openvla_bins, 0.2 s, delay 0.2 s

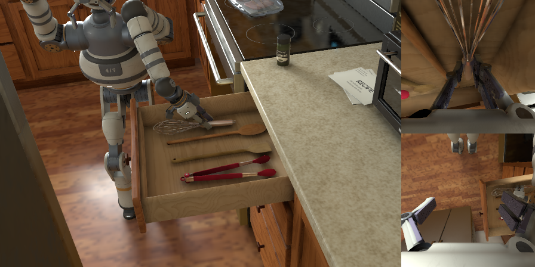R -359 -362 1499, 8 80 59, 100 -5 -8, 120. L 21 -41 1607, 60 49 63, -14 -71 69, 20. Camera 946, -8 -80 -59

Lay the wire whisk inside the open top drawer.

128 128 128 128 128 128 255 128 128 128 128 128 128 77
